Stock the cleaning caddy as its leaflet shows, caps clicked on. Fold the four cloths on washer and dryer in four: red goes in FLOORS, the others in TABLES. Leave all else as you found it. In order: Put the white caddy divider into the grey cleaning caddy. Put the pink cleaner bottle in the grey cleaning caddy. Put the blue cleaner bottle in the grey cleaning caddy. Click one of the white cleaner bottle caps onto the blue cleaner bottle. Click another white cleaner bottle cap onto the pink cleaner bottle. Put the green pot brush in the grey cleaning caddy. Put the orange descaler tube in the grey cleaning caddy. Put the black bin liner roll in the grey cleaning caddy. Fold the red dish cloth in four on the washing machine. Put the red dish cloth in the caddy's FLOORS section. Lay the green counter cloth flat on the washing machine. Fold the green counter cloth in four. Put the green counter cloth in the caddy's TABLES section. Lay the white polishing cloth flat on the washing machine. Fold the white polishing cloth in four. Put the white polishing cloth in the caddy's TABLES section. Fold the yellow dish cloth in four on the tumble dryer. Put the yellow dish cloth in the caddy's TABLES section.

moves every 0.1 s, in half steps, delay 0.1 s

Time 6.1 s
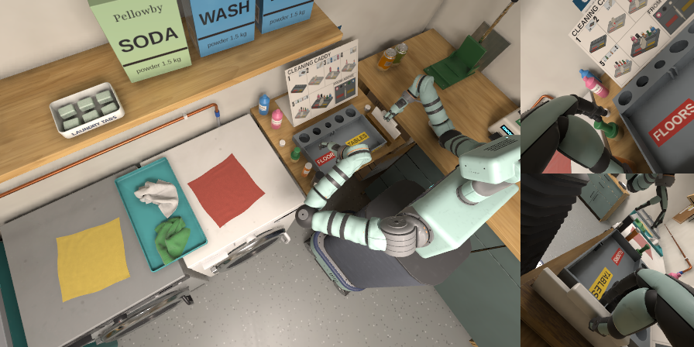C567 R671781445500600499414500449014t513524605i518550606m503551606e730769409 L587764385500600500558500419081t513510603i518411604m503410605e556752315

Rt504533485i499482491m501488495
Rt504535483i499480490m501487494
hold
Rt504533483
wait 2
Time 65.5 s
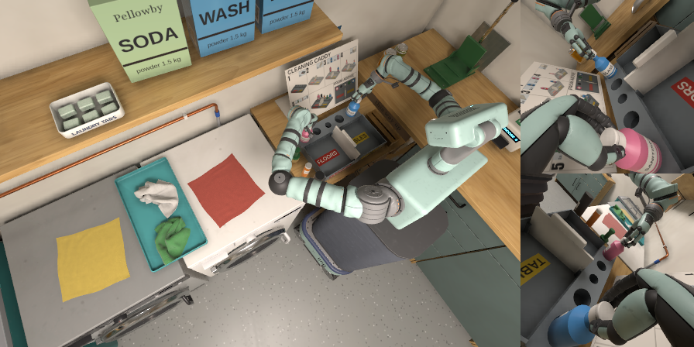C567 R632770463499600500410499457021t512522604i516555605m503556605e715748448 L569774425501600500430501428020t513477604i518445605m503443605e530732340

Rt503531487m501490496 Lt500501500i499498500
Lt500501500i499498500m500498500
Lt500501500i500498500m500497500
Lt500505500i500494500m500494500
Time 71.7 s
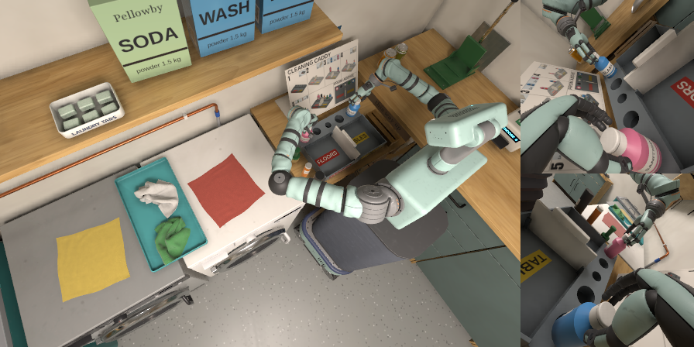C567 R632775463497600499410497457047t512508604i517567605m503568605e715752446 L569774425501600500430501429048t513491604i517430605m504431605e529732340

hold
Rt500502500
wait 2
R502482498 L502484498
R502468498 L502468498
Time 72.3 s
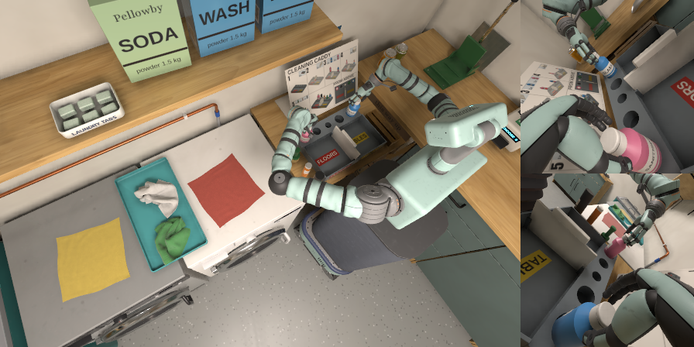C567 R632775463497600499410497457048t512509604i517569605m504570606e715752446 L569774425501600500430501429048t513491604i517430605m504431605e529732340

R502464498 L500462498
R504464497 L499466494500498500500
R524470497500504500500 L490474478500486502500
R547476499500508500500 L478480460500474502500
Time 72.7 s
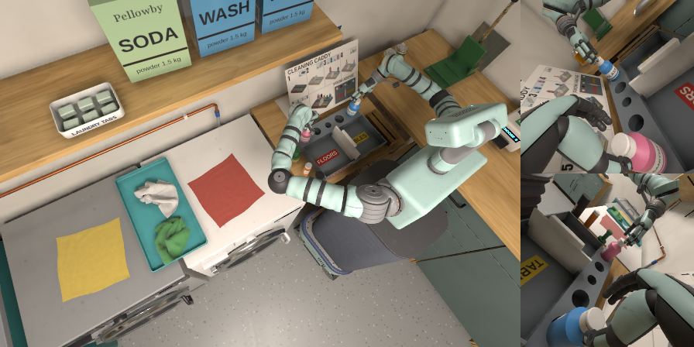C567 R632768463497600499410497457048t512509604i517569605m504570606e716748448 L569768425501600500431501428048t513491604i517430605m504431605e529728340

R557478499500510498500 L474484448500468500500
R559476499502512498500 L474488448500466500500
R557478499502512498500e546482485 L477502458498466500500
R557480501500510498500e545484481 L484516469498466500500
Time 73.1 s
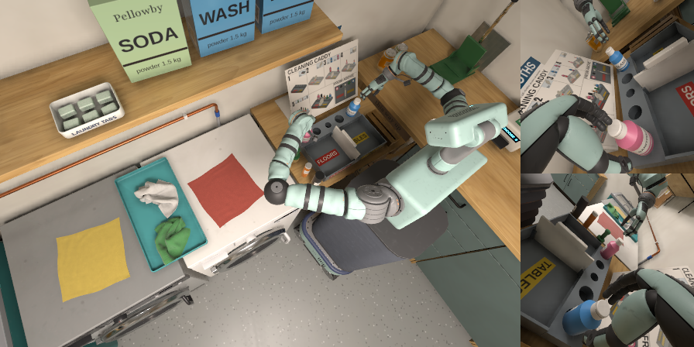C567 R643764464498600500407498465048t512509604i517569605m504570606e727743446 L563764415500600501449501414048t513491604i517430605m504431605e525723327

R555480501500510498500e547480481 L486522472500466500500
R555480501499512496500e545476481 L486522472500466500500
R552490496500516498500 L486524470500466500500
R549498490500520500500 L486522468500466500500
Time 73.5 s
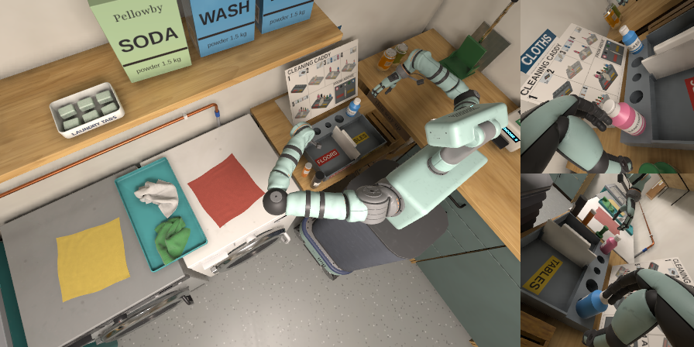C567 R656760464499600500404499473048t512509604i517569605m504570606e738739441 L560769409500600500473500404048t513491604i517430605m504431605e524723319

R549502488500522498500 L488522468500468500500
R545502489500522498500 L488522472500470500500
R525500493 L493524483498480500500
R508500498500504500500 L497528494
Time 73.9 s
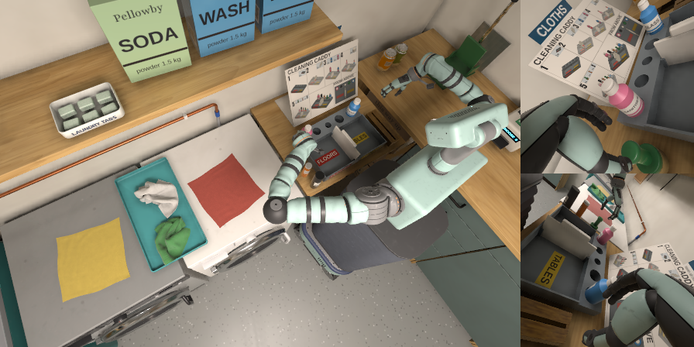C567 R666760463500600500401500489048t512509604i517569605m504570606e749737433 L557775402500600501498501400048t513491604i517430605m504431605e524724312

L498528500
L500528500
L502528498
L501524496
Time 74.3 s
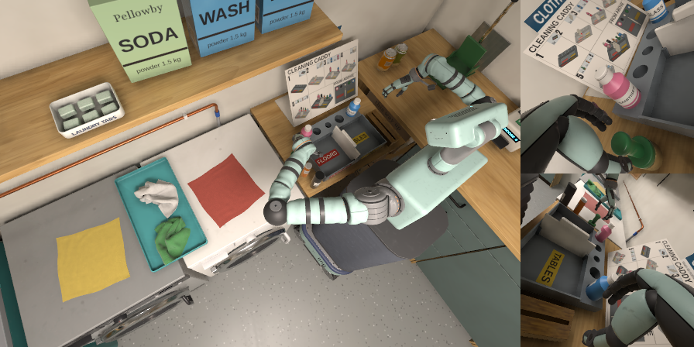C567 R667761463500600500400500491048t512509604i517569605m504570606e750737432 L556781402500600500501500400048t513491604i517430605m504431605e524728312

L501514496
hold
hold
hold
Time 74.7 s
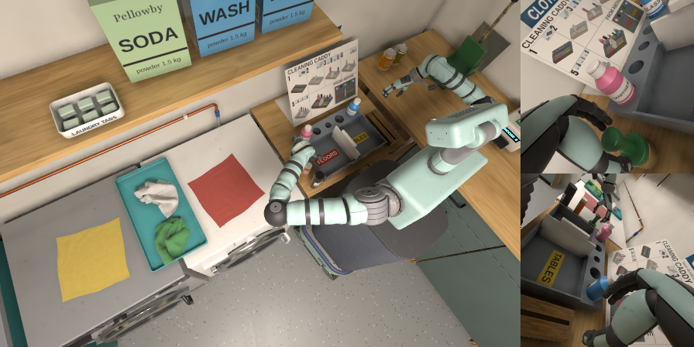C567 R667760463500600500400500491048t512509604i517569605m504570606e750737432 L556785402500600500501500400048t513491604i517430605m504431605e525731312

Lt500494500i500505500m500505500
hold
Li500505500m500505500
Lt500496500i500505500m500505500
Lt500496500i500505500m500505500
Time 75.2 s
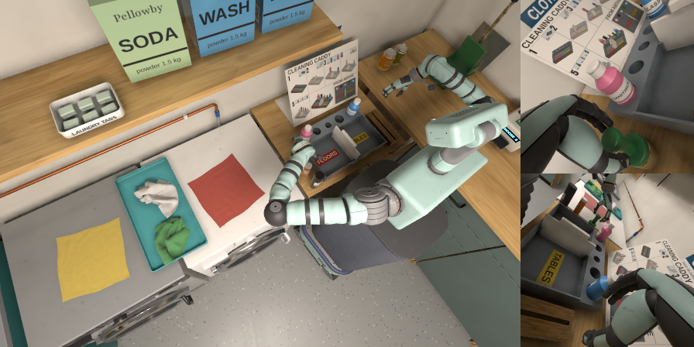C567 R667760463500600500400500491048t512509604i517569605m504570606e750737432 L556785402500600500501500400039t513486604i517435605m504435605e525731312

Li500505500m500505500
Lt500496500i500505500m500505500
Lt500496500i500505500m500505500
Lt500496500i500505500m500505500
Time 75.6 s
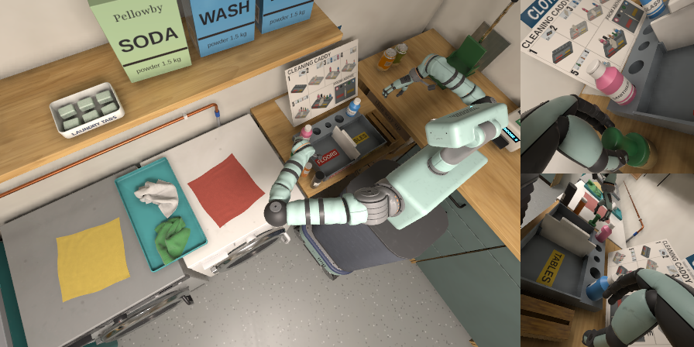C567 R667760463500600500400500491048t512509604i517569605m504570606e750737432 L556785402500600500501500400029t513482604i517441605m504441605e525730312

Lt500501500i500501500m500505500
Lt500496499i500503499m500501499
Lt501489498i500506498m500502499
Lt501482495i500510497m500503498
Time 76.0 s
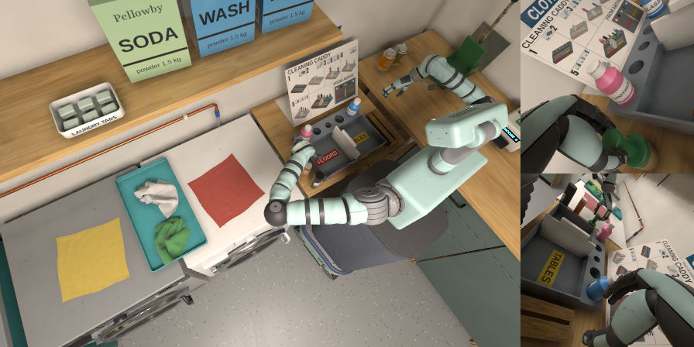C567 R667760463500600500400500491048t512509604i517569605m504570606e750737432 L556785402500600500501500400026t513483605i517443605m504445606e525730312

hold
Lt501486497m500505499
Lt501491498i500507498
hold
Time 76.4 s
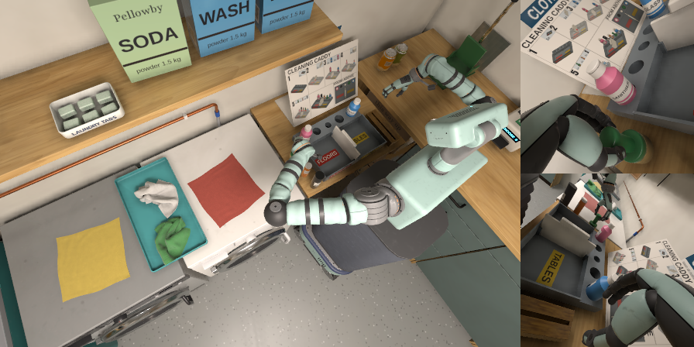C567 R667760463500600500400500491048t512509604i517569605m504570606e750737432 L556785402500600500501500400020t513477604i518445605m504444605e525731312

Lt500494499i500505499m500506498
hold
L500490498
L502478498t500491498
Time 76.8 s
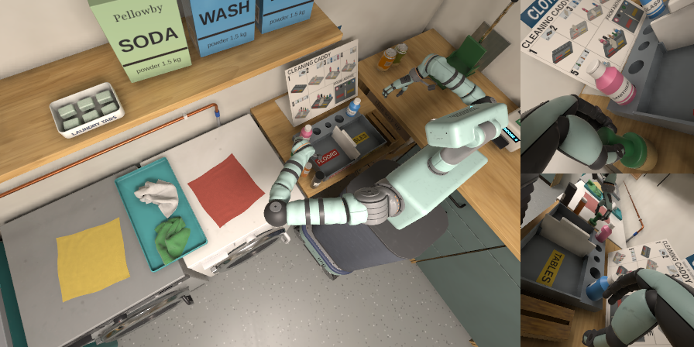C567 R667760463500600500400500491048t512509604i517569605m504570606e750737432 L556785402500600500501500400015t513475604i518449604m503447605e525731312

L502470498
L500468498
L504460497
L510444498
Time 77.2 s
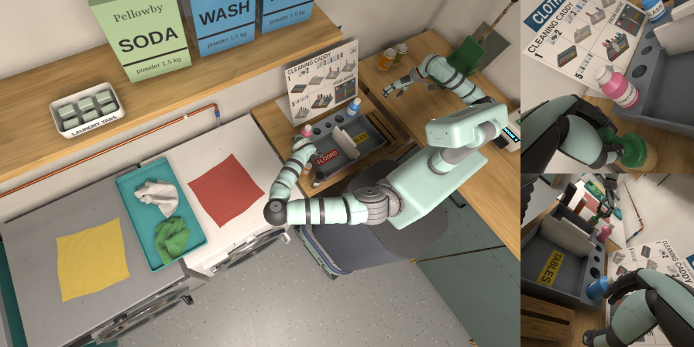C567 R667760463500600500400500491048t512509604i517569605m504570606e750737432 L556780402500600500501500400015t513475604i518449604m503447605e524727312

L514432497t500489497i499505499m500506498
R502496498 L516430497t500488497i499506499
L527444505t500486496i499507498m501507497
L544466518t500487496m501508497
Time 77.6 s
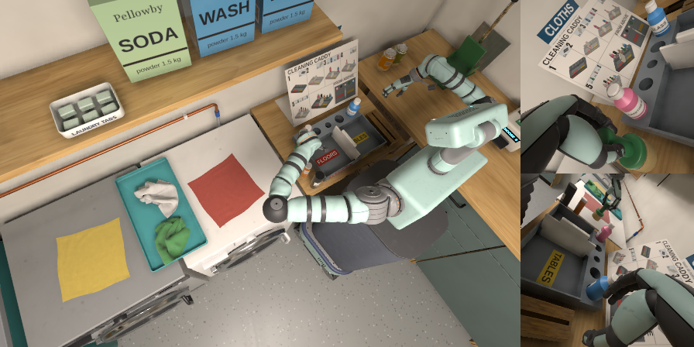C567 R667760463500600500400500491048t512509604i517569605m504570606e750737432 L559767402500600500501500400014t513475604i518449605m503446605e523720313

L558482527
L563488530
L565488530
L565486530t500490497i500505498m500507497
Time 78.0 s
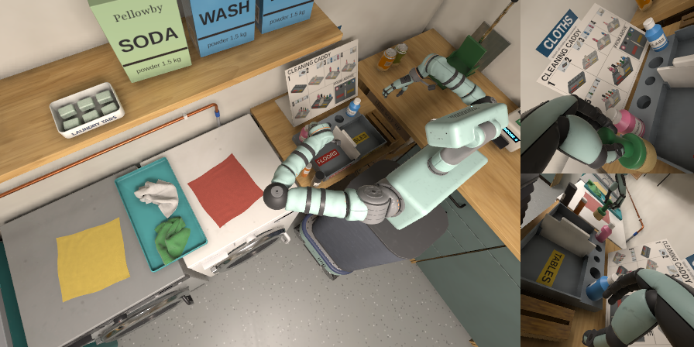C567 R667760463500600500400500491048t512509604i517569605m504570606e750737432 L570762407500600500501500400014t513474604i518450605m503447605e524720326

L559488541t500488496i500506498
L553492563t500490497i500505498
L548496578t500491498i499504499
L545496583t500490497m501507497
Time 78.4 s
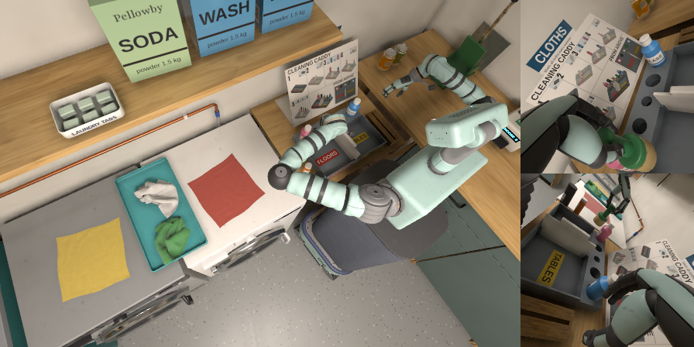C567 R667760463500600500400500491048t512509604i517569605m504570606e750737432 L584760418500600499501499400014t513474604i518450604m503447605e529721344

L545494583t500488496i499506498
L544496581t500487496m501508497
L546500568
L548508550
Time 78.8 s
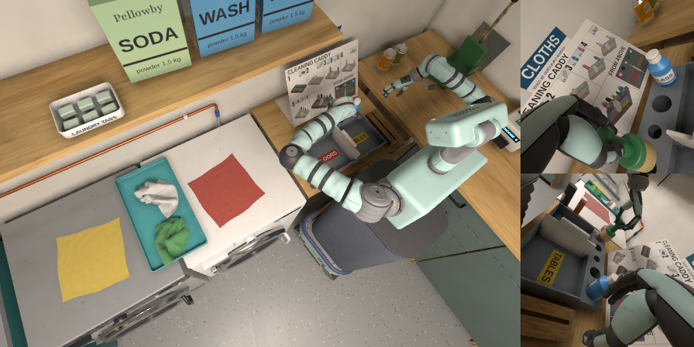C567 R667760463500600500400500491048t512509604i517569605m504570606e750737432 L594760437500600499501499400014t513474604i517450605m503447605e540721362

L550514537
L549518533
L551518533
L551516533
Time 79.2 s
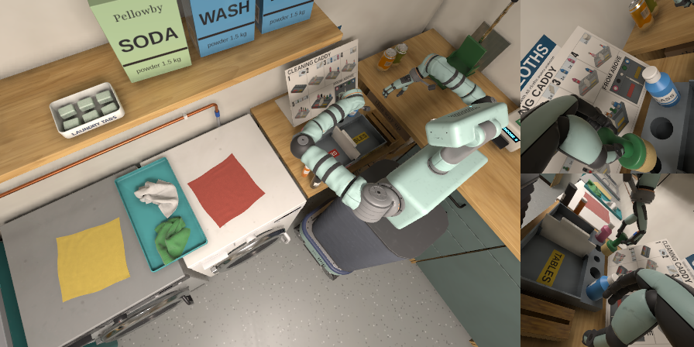C567 R667760463500600500400500491048t512509604i517569605m504570606e750737432 L605764447500600499501499400014t513474604i517450605m503447605e550723373

L542518526
L525522513
L511524506
L509524504t500492498i500503499m501507497
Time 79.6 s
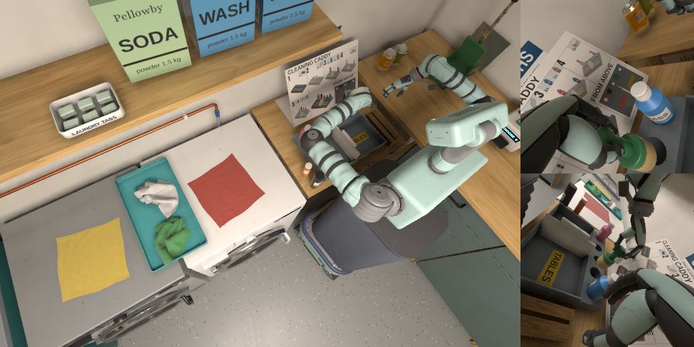C567 R668760463500600500400500491048t512509604i517569605m504570606e750737432 L614769453500600499501499400014t513474604i517450605m503447605e559726379

L507518503
hold
hold
hold
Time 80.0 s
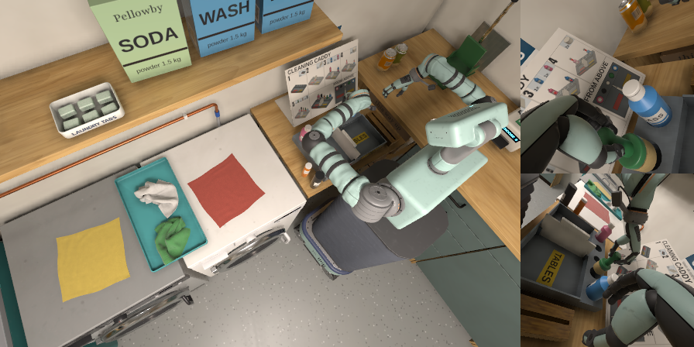C567 R667760463500600500400500491048t512509604i517569605m504570606e750737432 L616773454500600500501500400014t513475604i518450605m504447605e561729379

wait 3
L499496496
hold
L499496496
hold
hold
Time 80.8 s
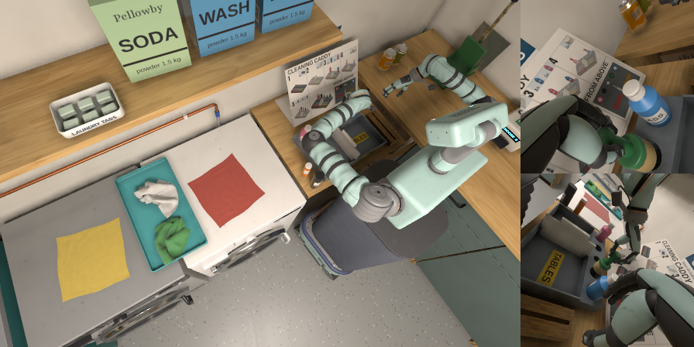C567 R667760463500600500400500491048t512509604i517569605m504570606e750737432 L615773454500600500501500400014t513475604i518450605m504447605e561729379

L502502498502500502500
L502506498505500503500
L504508497505500503500
L504508497505500503500
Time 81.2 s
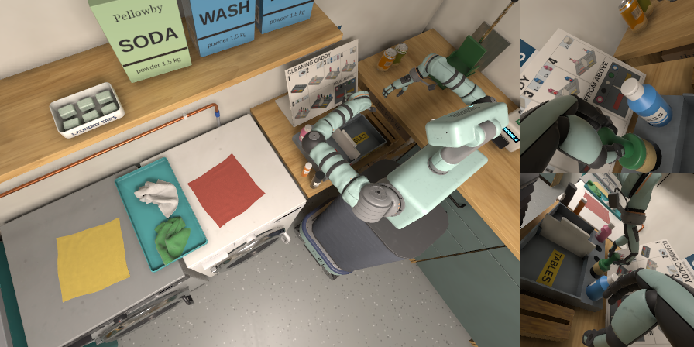C567 R667760463500600500400500491048t512509604i517569605m504570606e750737432 L616774454499600502501502400014t513475604i518450605m504447605e561730379

L504508497
L504508497504500501500
L502508498
L501508496
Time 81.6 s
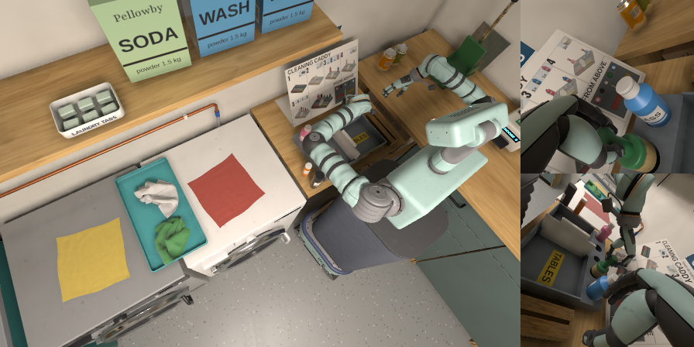C567 R667760463500600500400500491048t512509604i517569605m504570606e750737432 L617777455497600504501505400014t513475604i518450605m504447605e562731379

L499506496
L499506496
L500506498
L500506498
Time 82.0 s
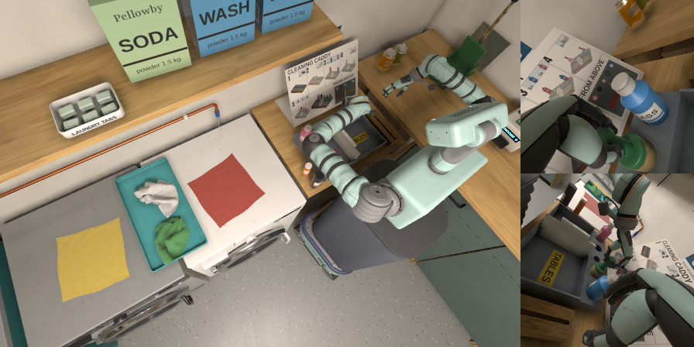C567 R667760463500600500400500491048t512509604i517569605m504570606e750737432 L617779454497600505501505400014t513475604i518450605m504447605e562733379

hold
hold
L499498496
hold
hold
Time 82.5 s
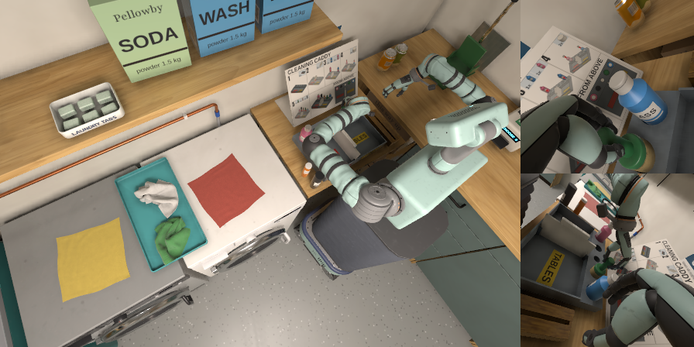C567 R667760463500600500400500491048t512509604i517569605m504570606e750737432 L617780455497600505501505400014t513475604i518450605m504447605e562734378

hold
L500502498
L500510498
L499512496
L499512496
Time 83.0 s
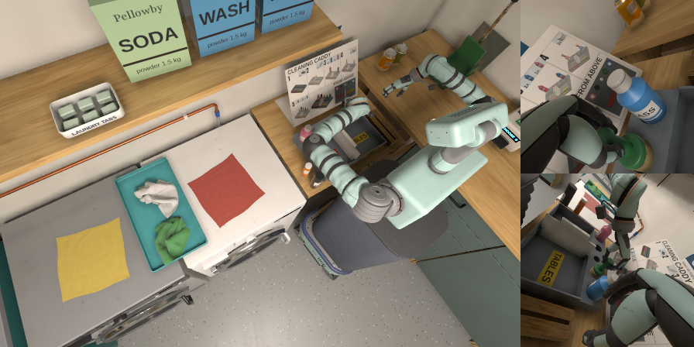C567 R667760463500600500400500491048t512509604i517569605m504570606e750737432 L617782455497600505501505400014t513475604i518450605m504447605e563735378

L499512496
L499512496
L502510498
L502506498
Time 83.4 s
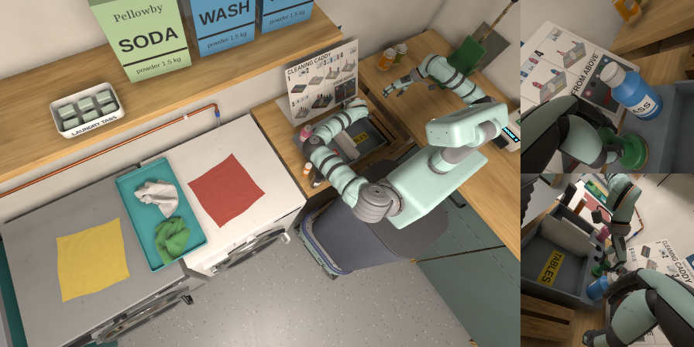C567 R667760463500600500400500491048t512509604i517569605m504570606e750737432 L616785454497600505501505400014t513475604i518450605m504447605e563737378

L500502498
hold
Lt501489497
Lt501487496i499504499m500508497
